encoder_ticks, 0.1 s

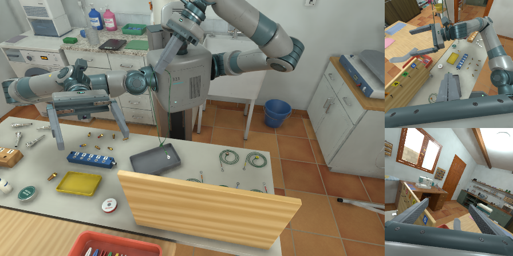R joints 22 96 11 135 53 -47 -134, 567 -417 404, 99 12 -7, 14 -96 24, 128. L joints 116 3 -51 98 -73 85 26, 372 -199 440, 6 -65 -76, -100 -9 0, 0. Torso joints 568. Camera 973 -356 750, -67 31 -67, 41 91 1
2302,3142,2169,3583,2649,1515,523,128,3363,2078,1469,3166,1219,3016,2341,0,568

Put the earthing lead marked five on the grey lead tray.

2303,3142,2169,3583,2649,1514,523,128,3338,2117,1473,3260,1229,3007,2389,0,568
